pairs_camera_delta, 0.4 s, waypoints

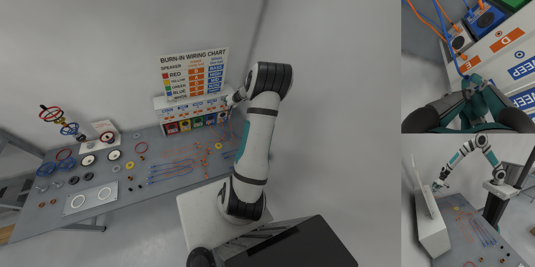R 200 -220 1005, -19 4 98, -23 -97 -1, 24, tips 0 36 64, -15 13 84, 10 7 142, -11 5 141, 15 3 79. Base. Camera 919, 0 -61 -80

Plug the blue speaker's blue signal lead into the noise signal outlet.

position x=-4 y=-8 z=+5 grip=-15 thumb thumb_x=+0 thumb_y=-3 thumb_z=+27 index index_x=+21 index_y=-15 index_z=-60 middle middle_x=-18 middle_y=-5 middle_z=-10 ring ring_x=+18 ring_y=-4 ring_z=-9 little little_x=-19 little_y=+2 little_z=-59 | base forward=+0 left=+0 turn_left=+0.0
